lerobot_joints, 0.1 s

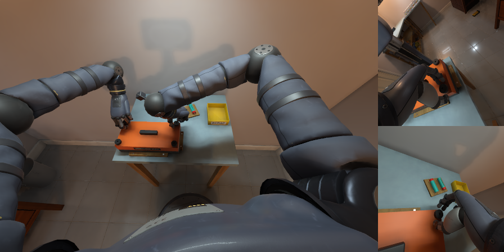R joints 94 14 -108 106 68 -99 142, 479 -45 86, -5 6 -100, 66 -75 -7, 34, tips 15 22 125, 24 72 125, 6 72 125, -10 40 66, -21 39 60. L joints 90 22 -105 62 113 -105 -151, 544 189 86, 7 -2 -100, 98 -18 7, 34, tips 14 -22 124, 24 -71 125, 6 -71 125, -10 -40 66, -21 -39 60. Torso joints 703. Base. Head -14 55. Camera 120 -17 564, 56 -14 -82, -24 -97 0
{"right_j1.pos": 93.8, "right_j2.pos": 13.7, "right_j3.pos": -107.6, "right_j4.pos": 105.6, "right_j5.pos": 68.4, "right_j6.pos": -98.5, "right_j7.pos": 141.6, "right_grip.pos": 35, "right_thumb_x.pos": 15.4, "right_thumb_y.pos": 22.5, "right_thumb_z.pos": 124.5, "right_index_x.pos": 23.8, "right_index_y.pos": 71.5, "right_index_z.pos": 125.3, "right_middle_x.pos": 5.9, "right_middle_y.pos": 71.5, "right_middle_z.pos": 125.2, "right_ring_x.pos": -9.9, "right_ring_y.pos": 39.7, "right_ring_z.pos": 65.9, "right_little_x.pos": -21.2, "right_little_y.pos": 38.7, "right_little_z.pos": 59.6, "left_j1.pos": 89.9, "left_j2.pos": 22.5, "left_j3.pos": -105.3, "left_j4.pos": 62.2, "left_j5.pos": 112.9, "left_j6.pos": -105.3, "left_j7.pos": -151.3, "left_grip.pos": 36, "left_thumb_x.pos": 14.5, "left_thumb_y.pos": -21.8, "left_thumb_z.pos": 124.2, "left_index_x.pos": 23.7, "left_index_y.pos": -71.2, "left_index_z.pos": 125.5, "left_middle_x.pos": 6.2, "left_middle_y.pos": -71.4, "left_middle_z.pos": 125.3, "left_ring_x.pos": -10.0, "left_ring_y.pos": -40.1, "left_ring_z.pos": 66.1, "left_little_x.pos": -21.1, "left_little_y.pos": -38.5, "left_little_z.pos": 59.6, "t1.pos": 703.4, "forward.pos": 0.0, "left.pos": 0.0, "turn_left.pos": 0.0, "pan.pos": -13.9, "tilt.pos": 54.9}

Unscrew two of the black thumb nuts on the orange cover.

{"right_j1.pos": 93.8, "right_j2.pos": 13.7, "right_j3.pos": -107.6, "right_j4.pos": 105.5, "right_j5.pos": 68.5, "right_j6.pos": -98.4, "right_j7.pos": 141.3, "right_grip.pos": 32, "right_thumb_x.pos": 15.4, "right_thumb_y.pos": 25.5, "right_thumb_z.pos": 124.5, "right_index_x.pos": 23.8, "right_index_y.pos": 68.5, "right_index_z.pos": 125.3, "right_middle_x.pos": 5.8, "right_middle_y.pos": 69.0, "right_middle_z.pos": 125.2, "right_ring_x.pos": -10.0, "right_ring_y.pos": 39.9, "right_ring_z.pos": 65.8, "right_little_x.pos": -20.9, "right_little_y.pos": 38.7, "right_little_z.pos": 59.6, "left_j1.pos": 89.9, "left_j2.pos": 22.4, "left_j3.pos": -105.3, "left_j4.pos": 62.1, "left_j5.pos": 112.8, "left_j6.pos": -105.2, "left_j7.pos": -151.1, "left_grip.pos": 32, "left_thumb_x.pos": 15.0, "left_thumb_y.pos": -24.4, "left_thumb_z.pos": 124.3, "left_index_x.pos": 23.7, "left_index_y.pos": -68.2, "left_index_z.pos": 125.5, "left_middle_x.pos": 6.2, "left_middle_y.pos": -68.4, "left_middle_z.pos": 125.3, "left_ring_x.pos": -10.0, "left_ring_y.pos": -40.1, "left_ring_z.pos": 66.3, "left_little_x.pos": -20.6, "left_little_y.pos": -38.6, "left_little_z.pos": 59.5, "t1.pos": 703.4, "forward.pos": 0.0, "left.pos": 0.0, "turn_left.pos": 0.0, "pan.pos": -13.9, "tilt.pos": 54.9}
